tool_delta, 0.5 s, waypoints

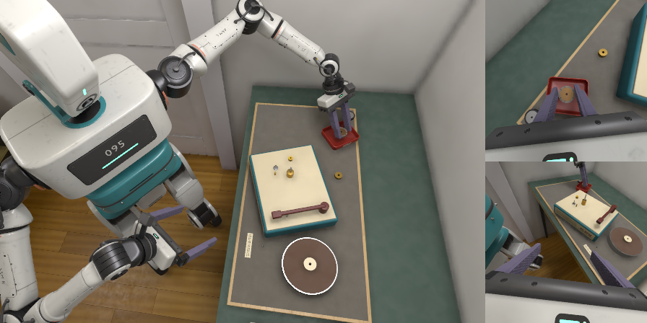R -179 796 263, 49 71 51, 72 0 -69, 128. L 320 906 648, 30 87 -40, -80 0 -61, 41. Base. Camera 963, -5 86 50, 100 6 0

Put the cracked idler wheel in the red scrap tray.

L488503519500500500490 B500500500
